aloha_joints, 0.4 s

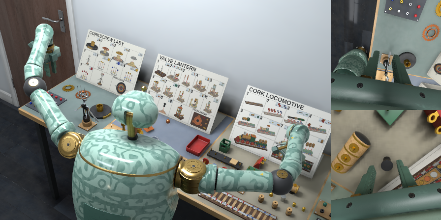R joints 108 81 -89 78 -128 113 8, 488 -589 49, 0 0 -100, 74 68 -1, 44. L joints 152 57 -116 47 163 -154 -53, 516 579 284, -1 0 -100, 97 -26 -1, 28. Torso joints 168. Base. Camera -852 -444 1299, 76 24 -60, 32 -95 2
[2.650, 0.999, -2.025, 0.828, 2.852, -2.691, -0.928, 0.25, 1.892, 1.417, -1.551, 1.370, -2.228, 1.973, 0.132, 0.40, 0.168, 0.000, 0.000, 0.000]

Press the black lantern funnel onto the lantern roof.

[2.650, 0.999, -2.025, 0.828, 2.852, -2.692, -0.928, 0.25, 1.825, 1.414, -1.554, 1.368, -2.173, 1.872, 0.184, 0.40, 0.168, 0.000, 0.000, 0.000]
